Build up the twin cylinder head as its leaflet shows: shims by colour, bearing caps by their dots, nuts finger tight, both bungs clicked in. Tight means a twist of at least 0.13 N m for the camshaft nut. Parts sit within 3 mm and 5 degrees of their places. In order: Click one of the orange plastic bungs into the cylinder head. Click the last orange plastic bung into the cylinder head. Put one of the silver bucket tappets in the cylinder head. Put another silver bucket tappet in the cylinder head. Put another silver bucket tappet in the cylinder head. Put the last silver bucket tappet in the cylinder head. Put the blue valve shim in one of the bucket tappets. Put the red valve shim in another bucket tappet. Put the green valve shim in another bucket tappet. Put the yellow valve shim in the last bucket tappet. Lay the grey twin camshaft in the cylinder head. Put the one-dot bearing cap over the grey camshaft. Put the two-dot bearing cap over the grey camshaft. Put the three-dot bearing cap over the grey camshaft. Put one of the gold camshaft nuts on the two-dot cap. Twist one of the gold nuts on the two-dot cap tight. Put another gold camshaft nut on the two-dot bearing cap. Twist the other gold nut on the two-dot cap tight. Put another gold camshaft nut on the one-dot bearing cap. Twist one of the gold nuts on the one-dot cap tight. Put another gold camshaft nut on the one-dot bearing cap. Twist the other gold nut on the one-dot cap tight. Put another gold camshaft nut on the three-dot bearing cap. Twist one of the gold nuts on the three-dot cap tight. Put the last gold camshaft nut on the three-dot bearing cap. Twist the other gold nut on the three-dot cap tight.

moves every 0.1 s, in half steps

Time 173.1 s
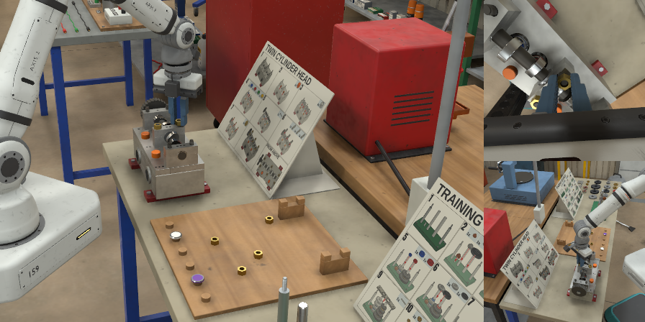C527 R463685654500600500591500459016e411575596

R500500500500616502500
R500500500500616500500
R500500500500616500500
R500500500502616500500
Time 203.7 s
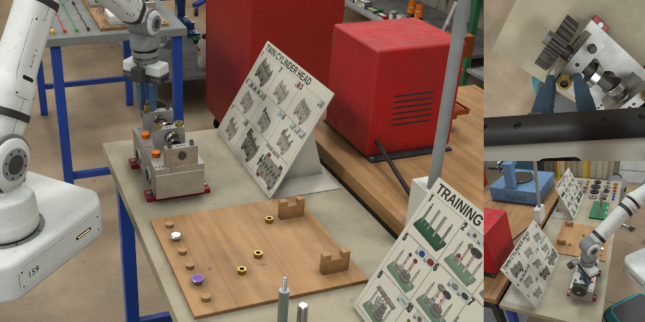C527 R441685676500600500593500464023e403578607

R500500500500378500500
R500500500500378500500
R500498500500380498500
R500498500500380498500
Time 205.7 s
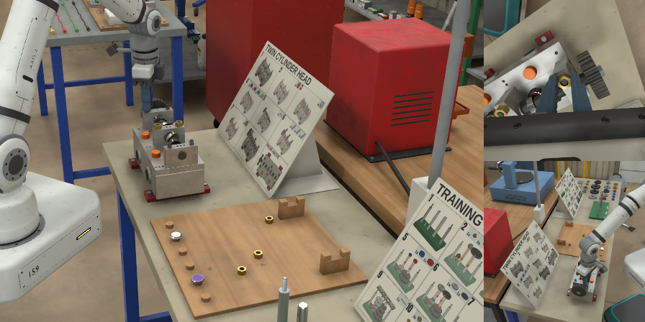C527 R441685676500600500519500598016e403578606

R500500500500620500500
R500500500500622500500
R500500502500622502500
R500500502500622502500
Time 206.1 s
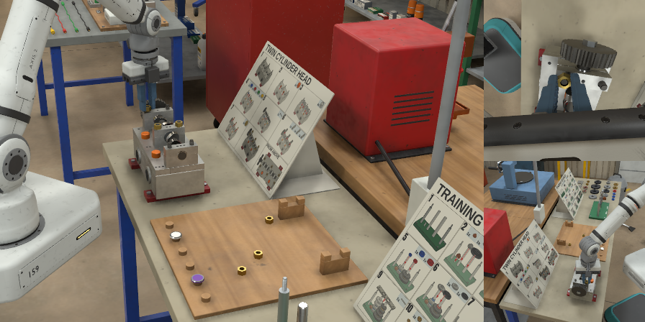C527 R441685676500600500588500548016e403578606

R500500502500620500500
R500500502500620500500
R500500502500622502500
R500500502500622502500
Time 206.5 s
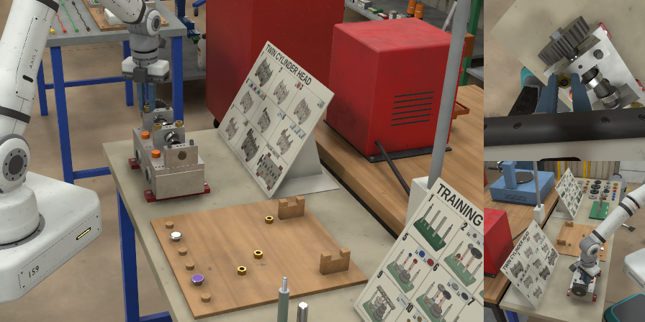C527 R441685676500600500593500464016e403578607

R500500502500622500500
R502500502502620500500
R502500502502620500500
R502500502500622500500
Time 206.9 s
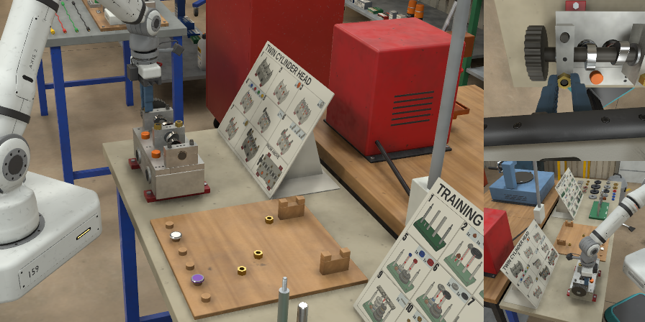C527 R441685676500600500533500405016e403578607

R502500502500622500500
R502500500502622500500
R502500500502622500500
R502500500500620500500
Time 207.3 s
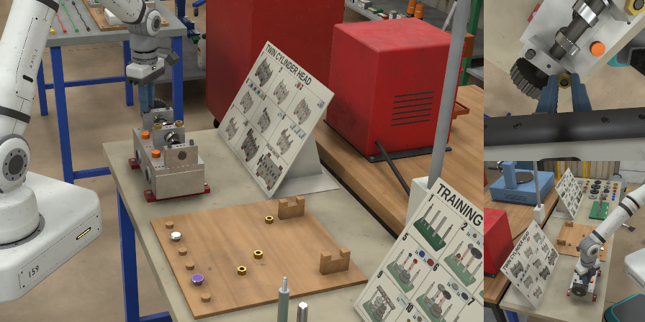C527 R441685676500600500448500415016e403578607

R502500500500620500500
R502500500500622500500
R502500500500622500500
R502500500500620500500
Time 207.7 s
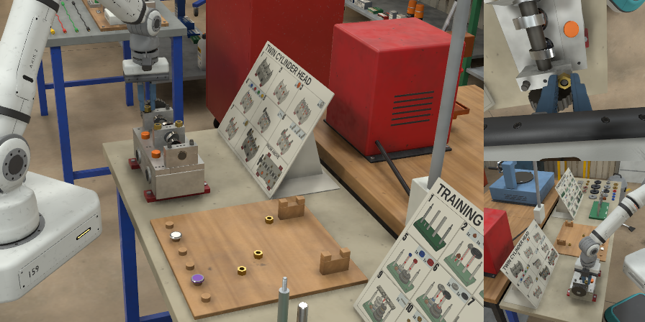C527 R441685676500600500401500485016e403578607

R502500500500612500500
R500500500500574500500
hold
hold
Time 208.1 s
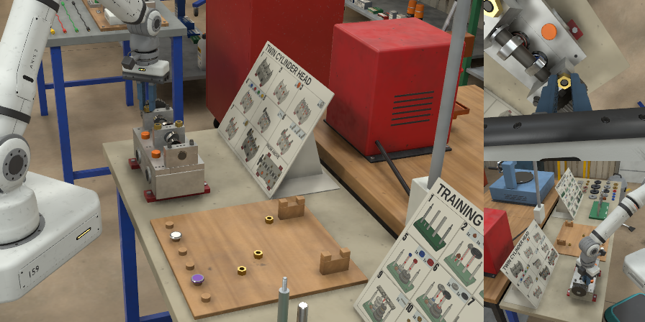C527 R441685676500600500404500527016e403578607

R500500500500500500500
R500500500500500500510
R500500500500500500507
hold
hold
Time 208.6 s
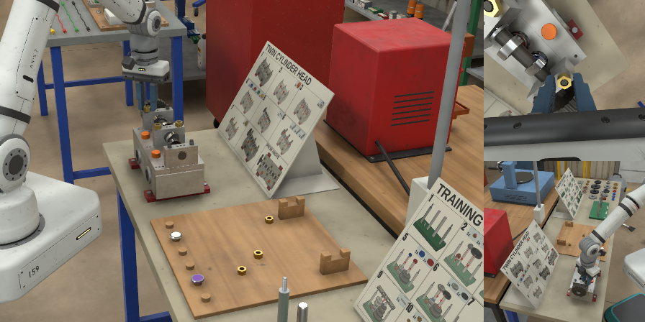C527 R441685676500600500404500528023e403578607

R500500500500492500500
R500500500500452500500
R500500500500408500500
R500500500500384500500
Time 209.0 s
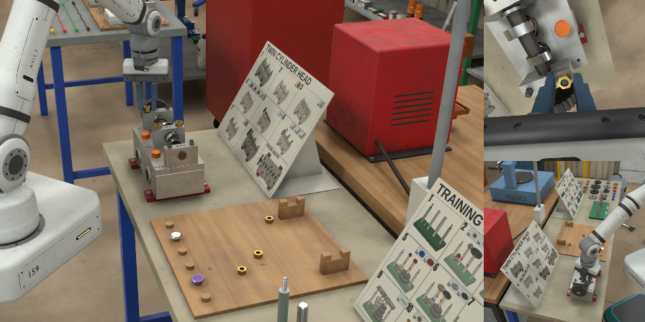C527 R441686676500600500401500484023e403578607

R500500500500378500500
R500500500500378500500
R500500498500380500500
R500500498500380500500
